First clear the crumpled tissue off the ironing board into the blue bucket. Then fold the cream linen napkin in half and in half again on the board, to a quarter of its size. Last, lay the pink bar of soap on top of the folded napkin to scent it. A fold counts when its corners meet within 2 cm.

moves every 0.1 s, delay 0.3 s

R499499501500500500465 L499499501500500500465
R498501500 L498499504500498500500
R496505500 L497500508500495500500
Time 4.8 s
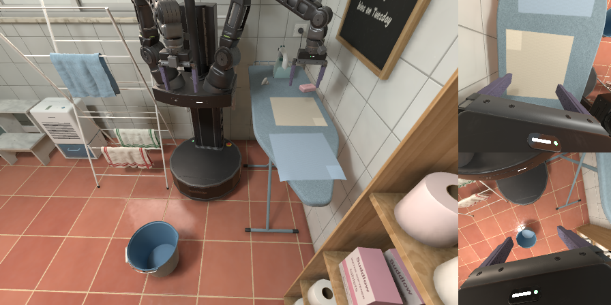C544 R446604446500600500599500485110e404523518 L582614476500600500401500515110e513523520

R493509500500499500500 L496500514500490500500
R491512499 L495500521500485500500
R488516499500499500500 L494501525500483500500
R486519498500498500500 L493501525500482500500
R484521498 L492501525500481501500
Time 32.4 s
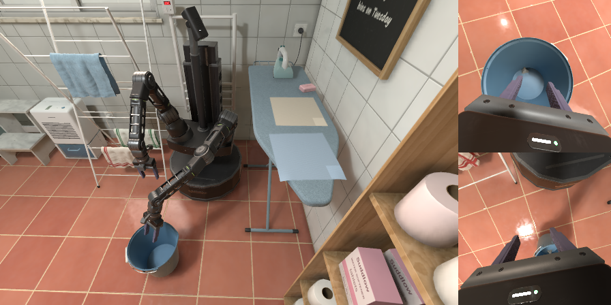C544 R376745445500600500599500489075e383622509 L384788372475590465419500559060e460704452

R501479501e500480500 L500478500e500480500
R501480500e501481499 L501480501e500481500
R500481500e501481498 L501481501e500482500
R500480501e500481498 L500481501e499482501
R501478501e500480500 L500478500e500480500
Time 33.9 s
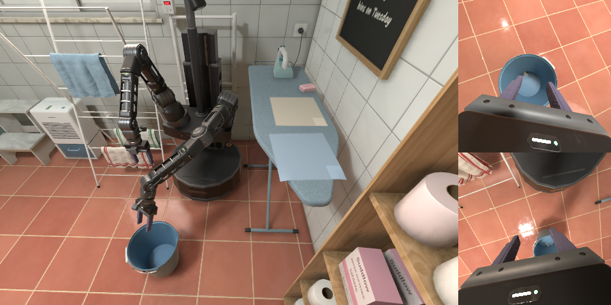C544 R376712445500600500599500489075e383589509 L384755372475590466419500559060e460671452

R500479501e501480499 L501479501e500480500
R501479500e500480499 L501479500e499480500
R501479500e500481499 L500479500e499481501
R500480501e500481499 L500480501e499482500
R500480501e500481499 L501479501e500481500
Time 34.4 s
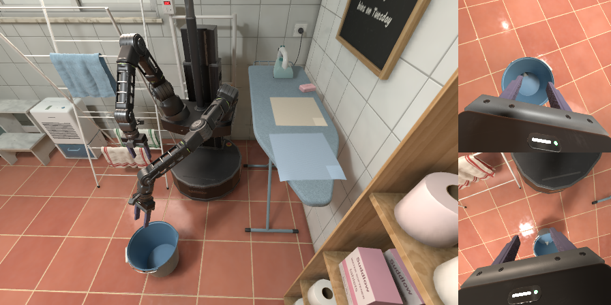C544 R376701445500600500599500489075e383578509 L384744372475590466419500559060e460660452

R501479501e501480499 L501479501e500481500
R501480500e501480498 L501480501e499481501
R501480501e501480498 L500480501e499481501
R500479501e500480499 L500479501e499481500
R501479501e500480499 L501479501e500481500
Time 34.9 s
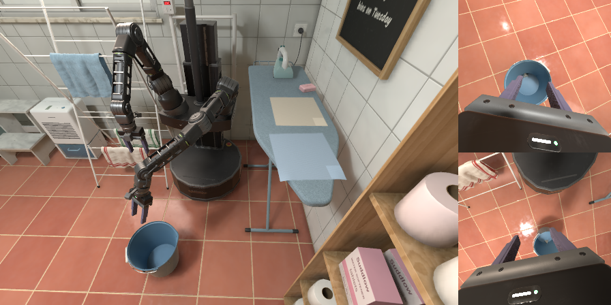C544 R376690445500600500599500489075e383567509 L384733372475590466419500559060e460649452

R501482500e501481497 L501481501e499482501
R501485501e502482495 L501484500e497485502
R500487501e502485496 L501487500e497488502
R500490501e501490498 L501491501e499492501
R501494500e500496499 L500495502
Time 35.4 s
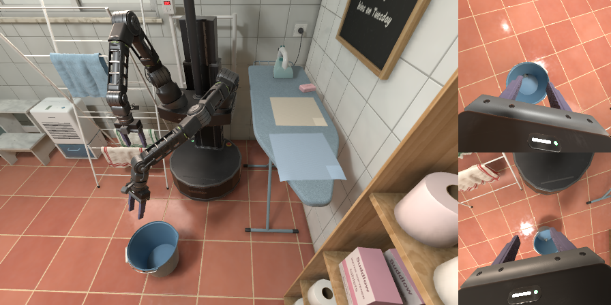C544 R376680445500600500599500489075e383556509 L384723372475590466419500559060e459639452

R501497500 L500497501
hold
hold
hold
R501496501e500497499 L501495501e501497500
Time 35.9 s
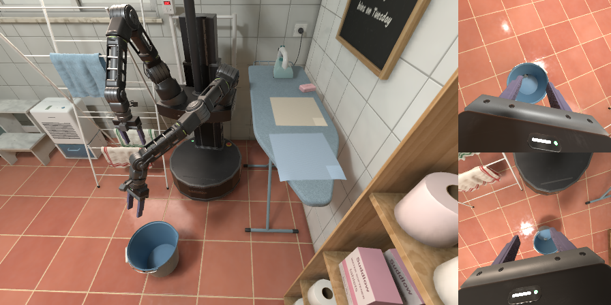C544 R376676445500600500599500489075e383551508 L384719372475590466419500559060e459635453

R501490501e500491499 L501490501e501491500
R501483501e501484499 L501483501e500484500
R500477501e500480500 L501477501e500479500
R500472501e499478503 L501471501e502475498
R501475501e500479501 L501474501e501477499
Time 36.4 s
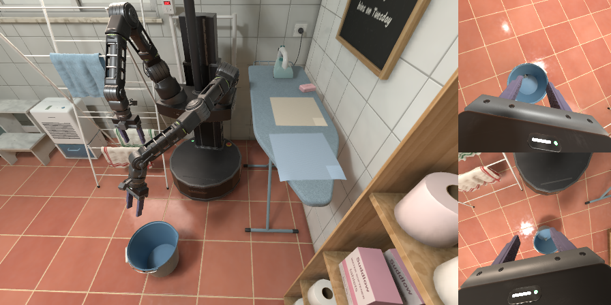C544 R376673445500600500599500489075e383550508 L384717372475590466419500559060e459633453

R501478501e500480499 L501477500e500479500
R501480501e500481498 L500480501e499481501
R501480500e501481498 L501480501e499482501
R501480501e501481498 L501480501e500482501
R500480501e501481498 L501479501e500481500
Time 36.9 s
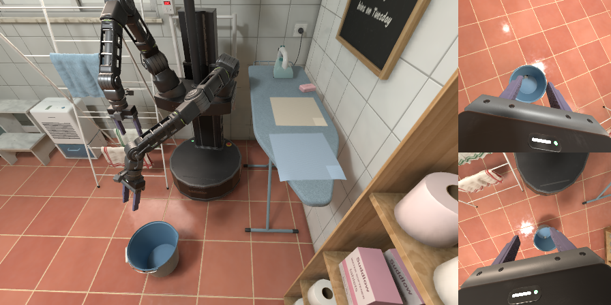C544 R376660445500600500599500490075e383538509 L384703372475590465419500559060e460620452

R500480501e500481498 L501479501e500481500
R501483501e501481496 L501483501e498484502
R501490501e502486494 L501490501e496490503
hold
hold
